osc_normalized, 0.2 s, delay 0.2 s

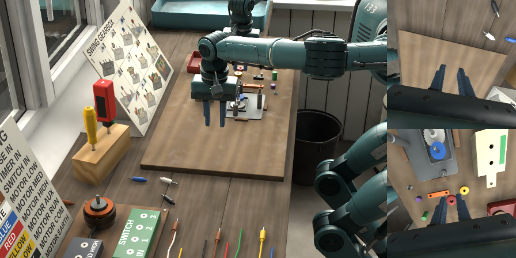R 475 -110 93, 0 1 -100, 100 0 0, 21. L 493 304 143, -1 0 -100, 100 -1 -1, 27. Base. Camera 288 1635 973, 16 -83 -54, -98 -18 -2

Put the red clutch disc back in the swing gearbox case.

[-0.014, 0.204, 0.001, 0.000, 0.000, 0.000, 1.00, 0.000, 0.000, 0.000, 0.000, 0.000, 0.000, 0.51, 0.000, 0.000, 0.000]
